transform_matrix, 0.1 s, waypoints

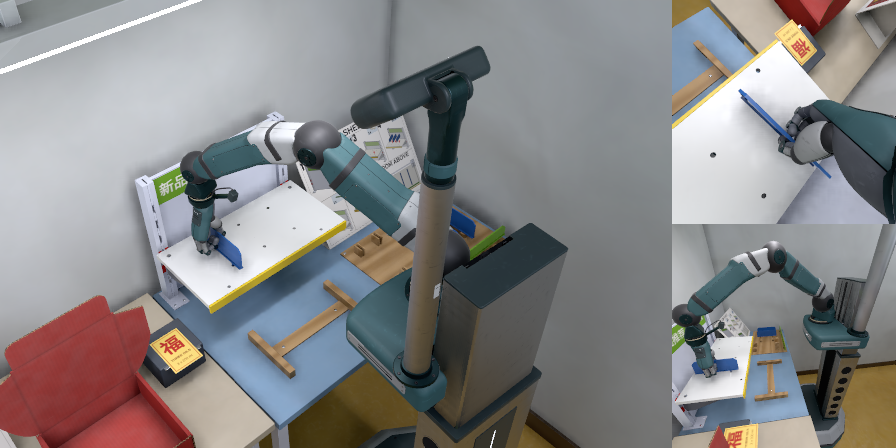R 588 223 216, 7 -60 -80, -10 79 -60, 0, tips 18 59 115, 22 62 91, 5 64 95. Base. Camera -626 809 1466, 58 -45 -68, -62 -79 0
matrix: -0.992 -0.104 0.074 0.588 -0.128 0.791 -0.598 0.223 0.004 -0.603 -0.798 0.216; gripper: 0.000; thumb: 0.018 0.059 0.115; index: 0.022 0.062 0.091; middle: 0.005 0.064 0.095
base: 0.000 0.000 0.000

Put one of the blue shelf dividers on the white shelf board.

matrix: -0.992 -0.105 0.075 0.588 -0.129 0.791 -0.598 0.223 0.004 -0.603 -0.798 0.205; thumb: 0.019 0.067 0.109; index: 0.022 0.061 0.092; middle: 0.005 0.062 0.096
